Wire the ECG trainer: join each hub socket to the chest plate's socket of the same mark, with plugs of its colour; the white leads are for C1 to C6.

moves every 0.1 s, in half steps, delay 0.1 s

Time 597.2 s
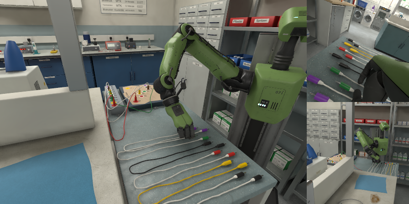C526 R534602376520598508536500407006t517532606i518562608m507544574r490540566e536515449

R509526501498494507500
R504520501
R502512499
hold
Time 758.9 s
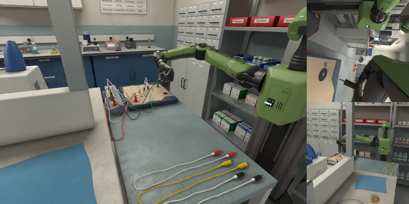C526 R516578467464553423588492453000t517536606i519553607m507545563r489543556e580542518

R506532506501492502500
R504534505
R501528502
R500520500
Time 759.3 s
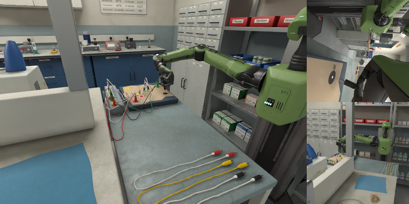C526 R517584468466553422590493456000t517536606i519553607m507545563r489543556e579543518

R500514500
R500512500
R499510498
R499508498
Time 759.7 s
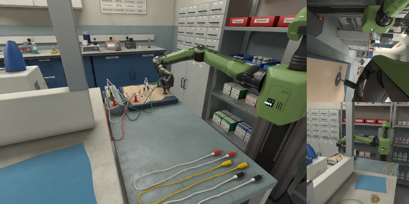C526 R517587468466553422590493456000t517536606i519553607m507545563r489543556e578544518

R500506500
R500504500
R500504500t501507497i501493497
R501504502t502508496i502492496
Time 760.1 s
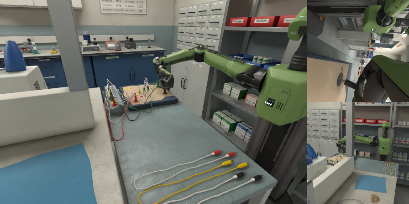C526 R517588468466553422590494456000t517536606i519553607m507545563r489543556e578545518

R502502506500498500500t502510495i502491494
R503502510500496500500t502512494i501489493
R503504516500496500500t502513493i500488492
R506504517500494500500t503514492i502487491
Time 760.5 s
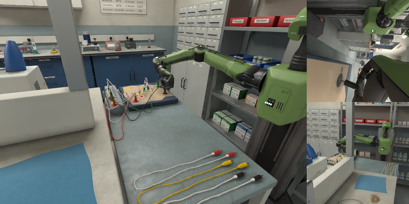C526 R518588468467553422591494458000t517537606i520553608m507545563r489543556e578544517

R506504517500494500500
R504504513t503514492
hold
hold
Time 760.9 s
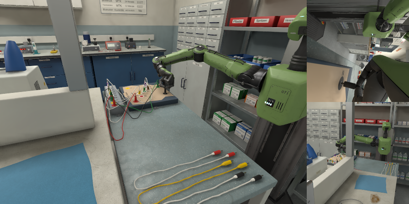C526 R519588471470553421592494461000t517537606i519553608m507545563r489543556e577545517

R500500500500500500500
hold
R501500502
hold
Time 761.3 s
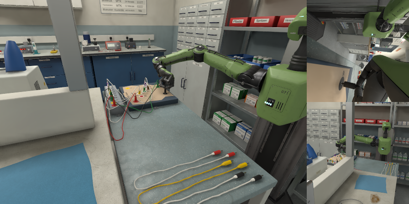C526 R519589471470553420592494461000t517537606i519553608m507545563r489543556e578545517

R501504502
R501508502
R499512503
R499514503
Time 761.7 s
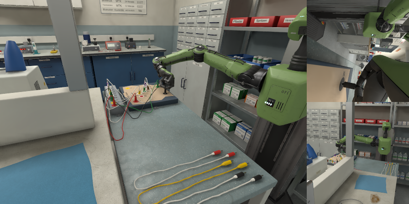C526 R519589471470553420592494461000t516537606i519553608m507545563r489543556e577545517

R496516501502502499500
R494520502
R496516501500502500500
hold
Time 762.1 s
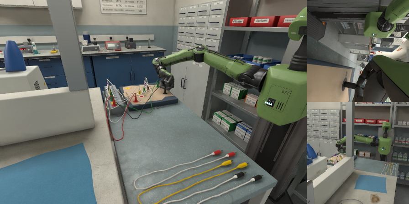C526 R519590471469553421592494461000t517537606i519553608m507545563r489543556e577545517

R497512503
hold
Ri503486491
R499508503499500498500t502511494i502489493m500500502r501500502
R501502502499498498500t502503498i501499498m500500504r501499505
R501500502t501496500i499507500m500500508r501497509
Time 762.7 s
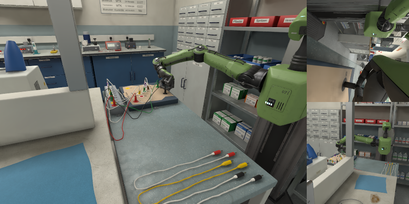C526 R519590471470553421592494461000t517537606i520554608m507545564r490543557e577545517

R501500504t500495501i498508500r500498508
R506486513497498499500t500494501i498508500m500500506
R512470523498496494500t500497500i499503500m500499504
R513458519504498486500t500499500
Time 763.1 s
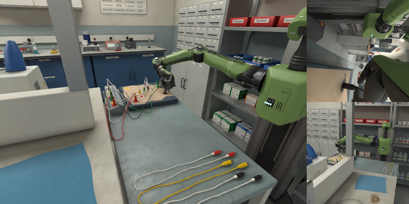C526 R519589473472553420592492462006t517532606i518562607m507544572r490540566e577545517

R509454503513504477500
R507456483519510473500
R507460468520512472500
R507468462521514474500
